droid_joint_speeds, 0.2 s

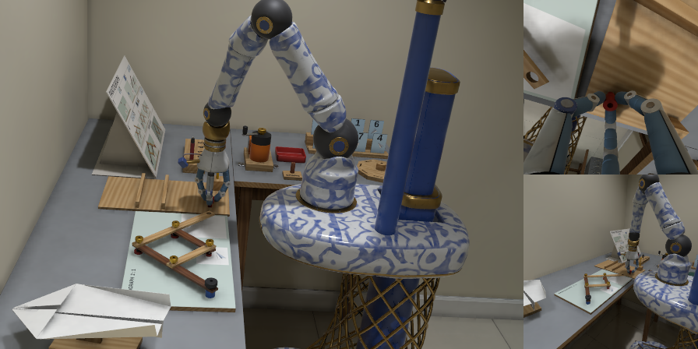R joints 1 29 -28 134 34 24 41, 354 -145 37, 0 0 -100, -14 -99 0, 18, tips 0 -18 147, 13 8 147, -15 8 147. Torso joints 532. Base. Camera 420 1538 862, -11 -91 -40, -99 7 10

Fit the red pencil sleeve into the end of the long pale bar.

[-0.02, -0.02, -0.02, 0.00, -0.02, 0.01, 0.02, 1.00, 0.000, 0.037, -0.020, -0.045, -0.028, -0.025, 0.046, -0.028, -0.027, 0.000, 0.000, 0.000, 0.00]
